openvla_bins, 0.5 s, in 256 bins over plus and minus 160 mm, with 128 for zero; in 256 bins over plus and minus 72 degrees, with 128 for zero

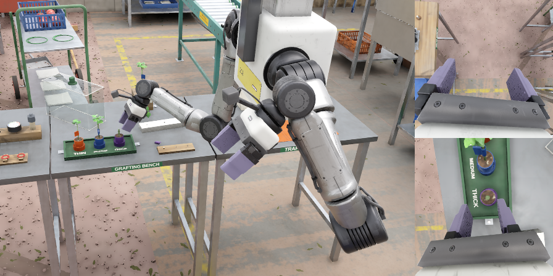R -328 -54 1863, -54 80 26, -35 -50 79, 47. L 37 36 913, -72 66 21, -15 -45 88, 94. Camera 1020, 5 -86 -51

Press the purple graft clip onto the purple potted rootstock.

154 129 133 145 90 85 128 128 128 128 128 128 128 255
